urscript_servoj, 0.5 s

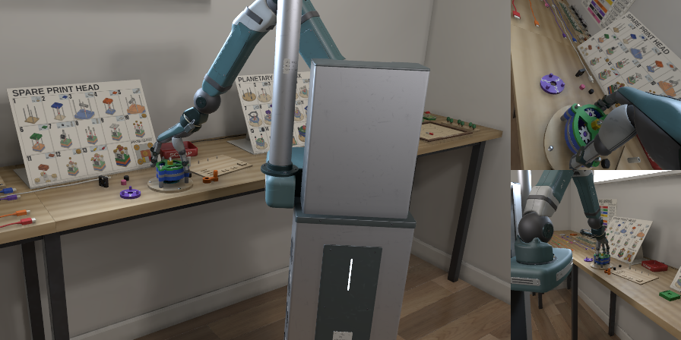R joints -68 27 122 -6 0, 235 486 63, 0 0 -100, 37 93 0, 96, tips 16 -9 124, 24 102 125, 7 103 125. Torso joints 610. Base. Camera -1191 221 558, 94 1 -33, 2 -100 4
servoj([-1.1955, 0.4778, 2.1250, -0.1047, 0.0029])
rq_move(0)
set_thumb([0.016, -0.009, 0.124])
set_index([0.024, 0.102, 0.125])
set_middle([0.007, 0.103, 0.125])
set_torso([0.610])
set_base([0.000, 0.000, 0.0000])

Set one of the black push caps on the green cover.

servoj([-1.1952, 0.4222, 2.1223, -0.0469, 0.0025])
set_index([0.023, 0.102, 0.126])
set_middle([0.007, 0.104, 0.125])
set_base([0.000, 0.000, 0.0005])
